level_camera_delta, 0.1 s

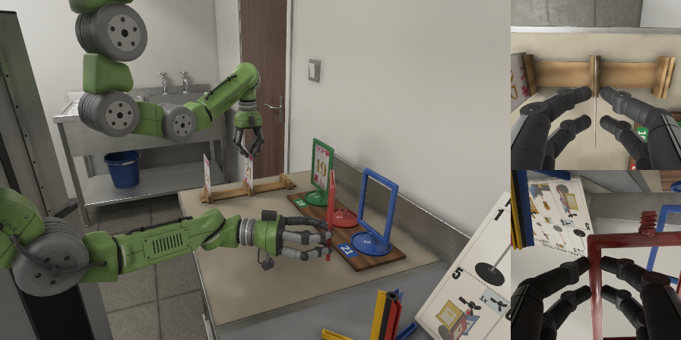R 139 398 553, 98 -1 -19, 20 10 98, 8, tips 18 -12 146, 18 11 146, -18 12 146, -18 -12 146. L -31 385 1055, -1 100 -1, 95 1 31, 9, tips 19 12 146, 18 -12 146, -18 -12 146, -18 13 146. Base. Camera 541, -1 40 92, 100 2 0

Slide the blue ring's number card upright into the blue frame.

R500500500500500500492t500522489i500469482m500470483r500529484 L499502500500500500493t499496500i500504500m500505500r500495500 B500500500
